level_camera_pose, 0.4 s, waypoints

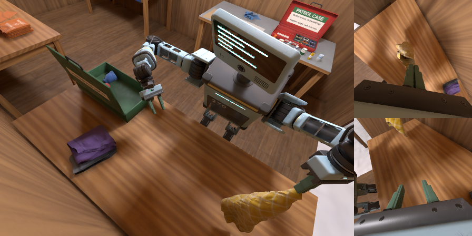R -19 703 552, 44 66 -61, -81 0 -58, 46. L 387 437 109, -13 97 -19, -99 -15 -8, 2. Base. Camera 941, 9 81 58, 99 -11 0
R495676388544566439419500442046 L597609277487597481401485492002 B500500500

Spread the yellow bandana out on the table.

L598609278486597482403490521002
